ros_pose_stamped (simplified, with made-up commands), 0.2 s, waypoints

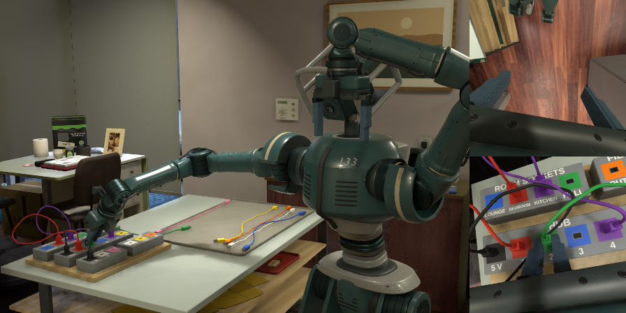R 457 -679 74, 16 -58 -80, -96 -27 0, 14. L 304 179 472, 0 0 -100, 0 100 0, 110. Base. Camera 1267 926 633, -65 -74 -17, -75 67 -1
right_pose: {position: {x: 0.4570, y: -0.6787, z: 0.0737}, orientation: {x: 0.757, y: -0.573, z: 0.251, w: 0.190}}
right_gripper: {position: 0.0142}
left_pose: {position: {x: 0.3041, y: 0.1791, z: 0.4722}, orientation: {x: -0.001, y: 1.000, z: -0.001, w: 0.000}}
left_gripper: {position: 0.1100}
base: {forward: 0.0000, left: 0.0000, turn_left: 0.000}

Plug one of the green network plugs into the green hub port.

right_pose: {position: {x: 0.4564, y: -0.6794, z: 0.0687}, orientation: {x: 0.758, y: -0.573, z: 0.247, w: 0.191}}
right_gripper: {position: 0.0242}
left_pose: {position: {x: 0.3048, y: 0.1780, z: 0.4719}, orientation: {x: -0.001, y: 1.000, z: 0.000, w: 0.000}}
